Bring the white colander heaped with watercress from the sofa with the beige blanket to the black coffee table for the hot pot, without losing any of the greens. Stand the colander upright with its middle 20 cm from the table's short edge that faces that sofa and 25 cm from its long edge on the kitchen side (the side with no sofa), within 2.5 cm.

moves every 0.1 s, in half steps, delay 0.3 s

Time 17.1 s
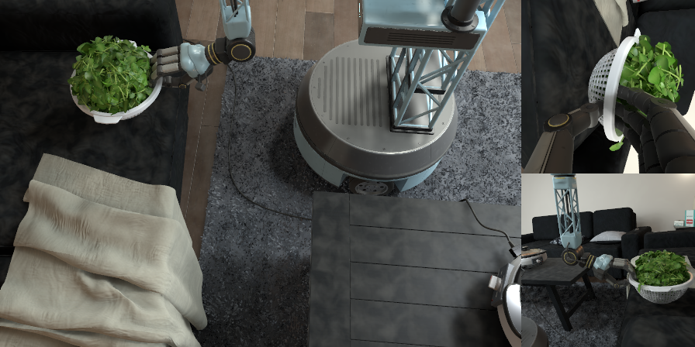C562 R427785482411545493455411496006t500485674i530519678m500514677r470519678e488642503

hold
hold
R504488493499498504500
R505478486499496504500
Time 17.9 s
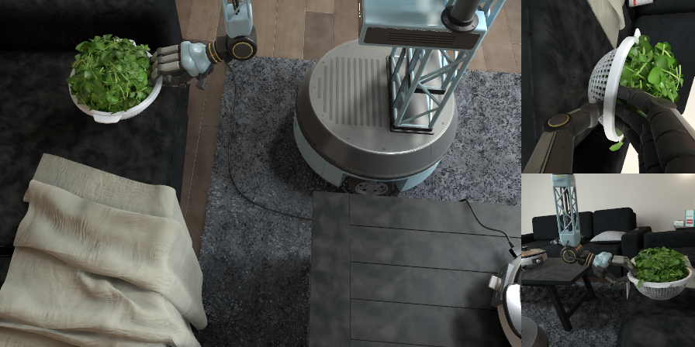C562 R427782480411544491456410496006t500485674i530519678m500514677r470519678e489640503

R538482418500476503500
R542484414500474503500
R547486412497472503500
R551490413497472503500
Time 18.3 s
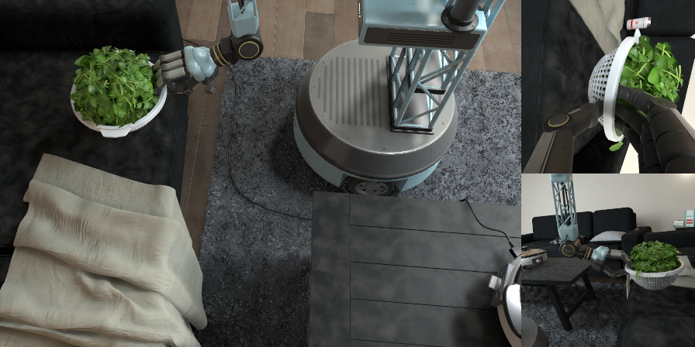C562 R433777467413545480456411491006t500485674i530519678m500514677r470519678e492635500

R552494418499472504500
R555498418499474504500
R557500419499474504500t500522490m500489496r500481492
R558500420499472504500
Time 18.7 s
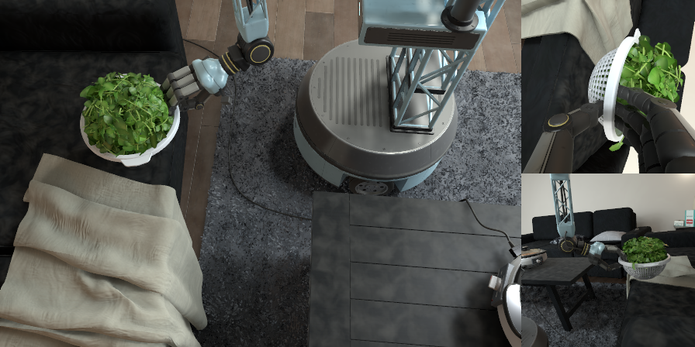C562 R443775448419546463458411482006t500485674i530519678m500514677r470519679e495632495

R561500423497472503500
R563500427497472503500
R564500429497474503500
R567500428497474503500e509488487
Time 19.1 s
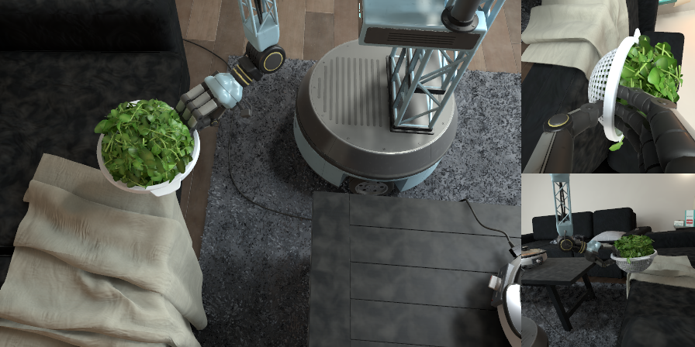C562 R455775431427546449463411474006t500485674i530519678m500514677r470519679e497632488

R570500431497472503500e505490494
R571500435497472503500e500494503
R573500437497472503500e504494496
R573500440497472503500e501496501
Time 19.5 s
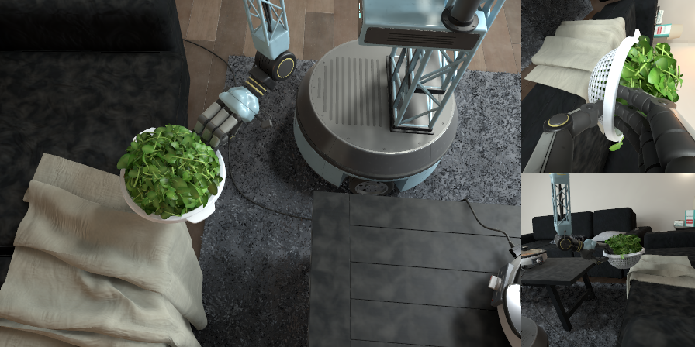C562 R469775415438546436468411467006t500485674i530519678m500514677r470519679e499633483

R574498441496472502500e503496500
R575500444496474502500e496500504
R579500445496474502500e494502503
R580500449496472502500e492504509
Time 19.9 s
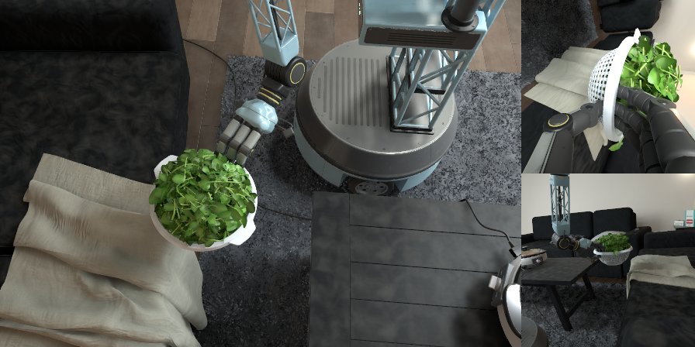C562 R484775401452546426475411461006t500485674i530518678m500513677r470519679e499634481

R580500452496472502500e493504507
R581500455496472502500e495504506
R582498456496472502500e496504502
R583500458496472502500e494508500
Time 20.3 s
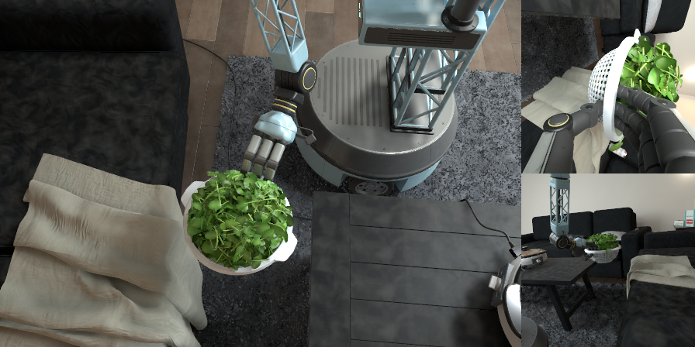C562 R501775390467547418482412457006t500485674i530518678m500513677r470518679e498637480

R585502459496472502500e488514507
R587504463497472500500e486520509
R585506467496474499500e486522506
R587508469496474499500e483528506
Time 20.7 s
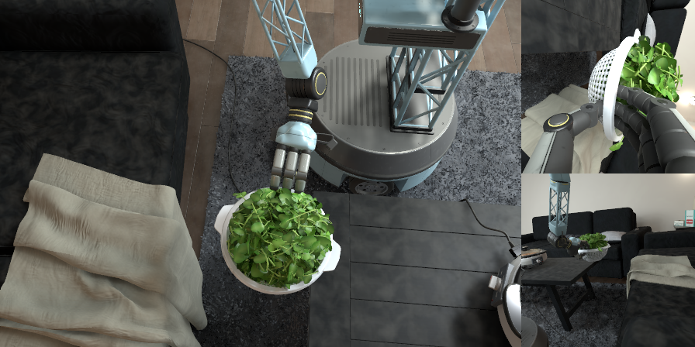C562 R519775380483547413492412454006t500485674i530519678m500513677r470518679e497640478

R588514470494472500500e483534501
R588514473494472500500e484536496
R588520476496472499500e483544498
R588522479497472500500e477554504
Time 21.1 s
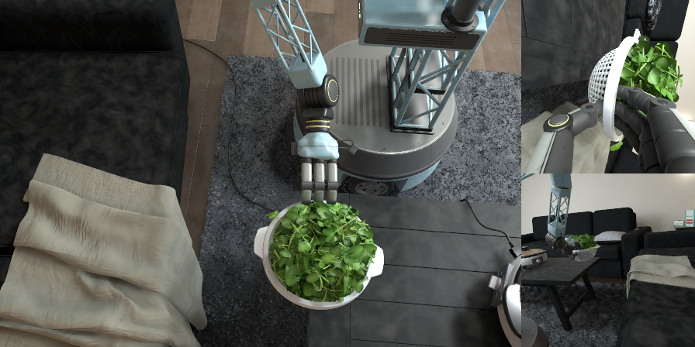C562 R537776373499547412500412453006t500485674i530519678m500513677r470518679e494647476

R582528483497476500500e476562505
R573530486496478499500e477562504
R561534491496480499500e480564506
R552536494496484499500e478568512
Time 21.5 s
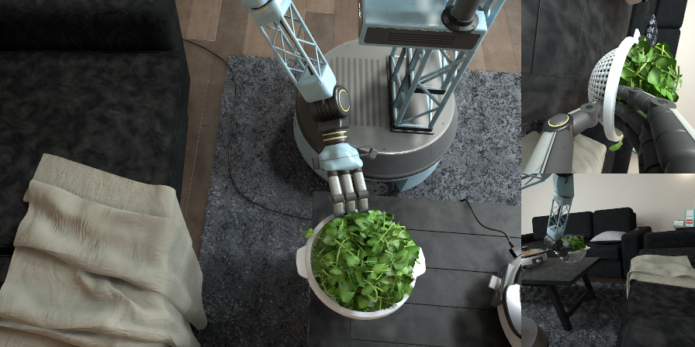C562 R556781368516547413510412454006t500485674i530518678m500513677r470518679e491657473

R542538496497488497500e481564512
R532536498497490497500e483556512
R523532499496492499500e486544512
R513528501e490536510
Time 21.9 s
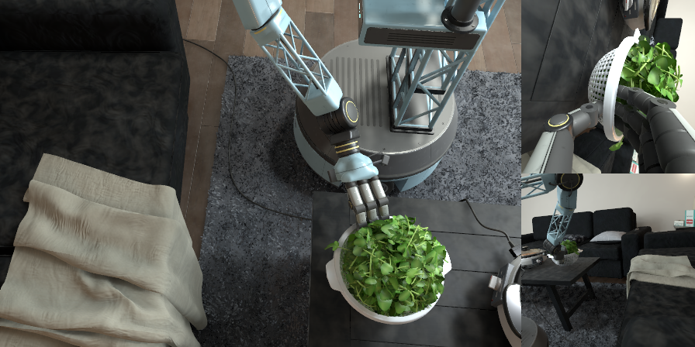C562 R569788366527547416515412455006t500485674i530518678m500513677r470518679e488671471

R506524500e493522507
R501518501t500521490m500489495r500480491e495516509
R500514500496500496500e495508509
R499510501494500495500e492508514
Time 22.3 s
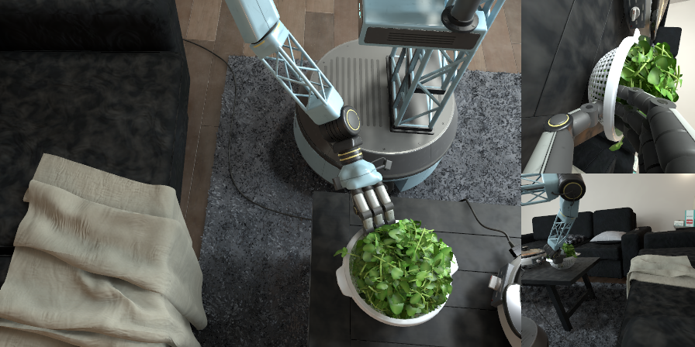C562 R573795365531547417517412456006t500485674i530518678m500513677r470519679e487681471

Re493502513
hold
hold
R500500500496500496500
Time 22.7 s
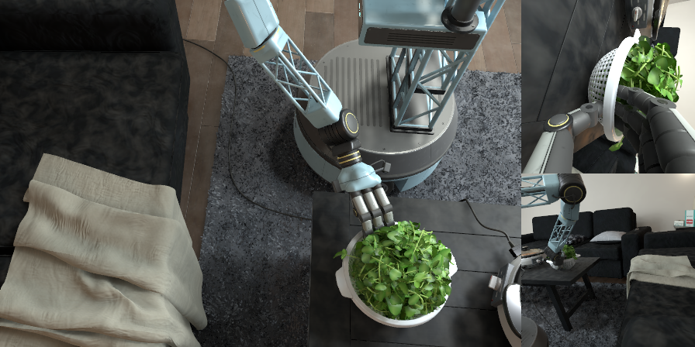C562 R573798365532546417516411457006t500484674i530518678m500513677r470518678e486685470

R500500500
hold
R501502501500500500500t500516493i500487495m500492496r500485494
R501500501t500506498i500496499m500497499r500495498
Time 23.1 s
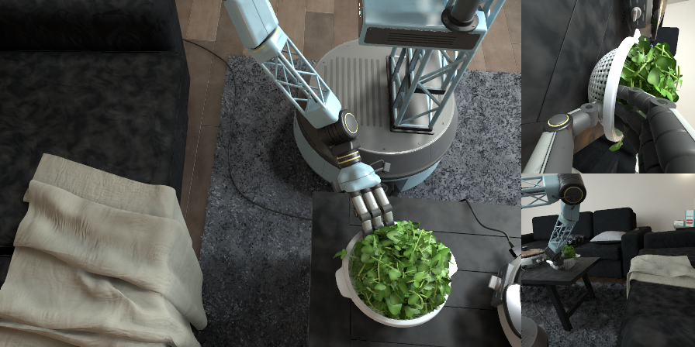C562 R573797365532546417515411457006t500484674i530518678m500513677r470518678e486686471

R500500503t500499500i500501500m500501500r500501500
R499498504
R497498503t500499500m500501500
R497498503t500499500i500500499r500500499
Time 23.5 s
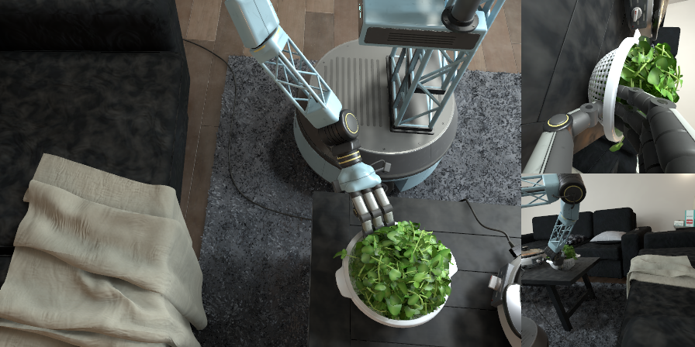C562 R573797365532547418515412456007t500484675i530519679m500514678r470519679e487684470

R497498503t500497499i500503499m500502499r500503499
R499494504t500493500i500507499m500509499r500507499
R499494507t500488501i500509500m500514500r500510500
R499494507t500491501m500513500r500507500
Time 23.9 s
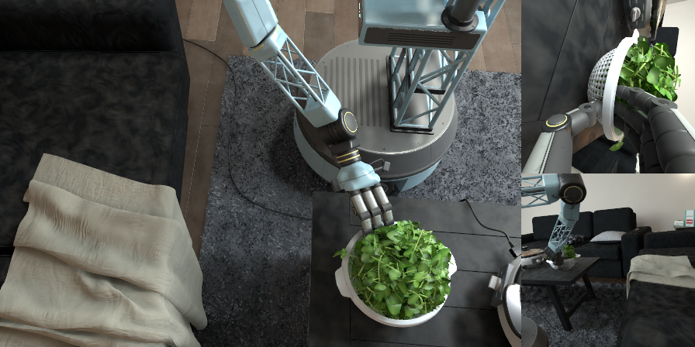C562 R573797366532546417515411456011t500481675i530520678m500516678r470520679e486685472

R497492509m500510501r500503501
R495490514i500501500m500508501r500499500
R491490522i500499500
R488492530m500502501
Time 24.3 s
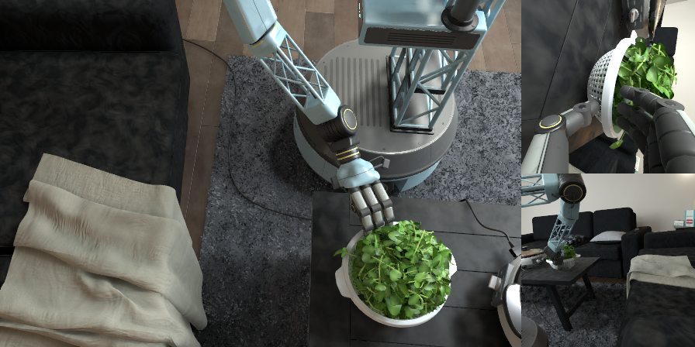C562 R572795367532546417515411457032t500472675i530528678m500527677r470529678e485684473

R487490537m500497500
R485480546m500495500
R479470549e484456564
R479456552e487442570
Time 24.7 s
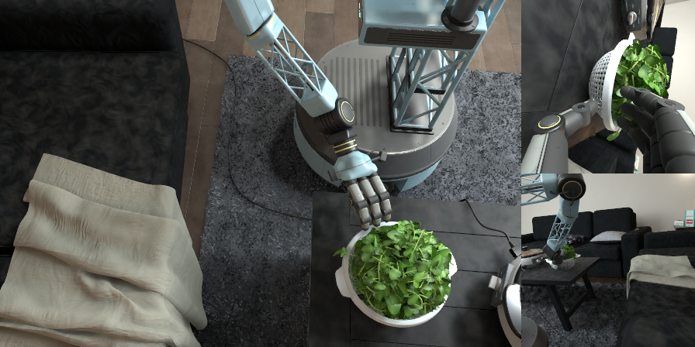C562 R571793372532546417515411457039t500471675i530528678m500533678r470528678e484681477

R482446549
R486442542
R488446533
R491458522
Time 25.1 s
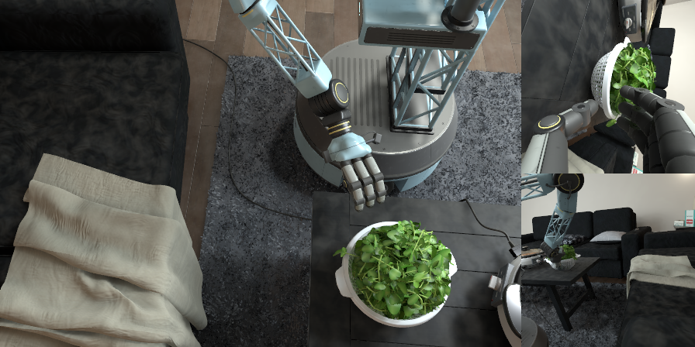C562 R566785383532546417515411457034t500471675i530528678m500528678r470528678e481675488

R495472514
R497488506
hold
hold
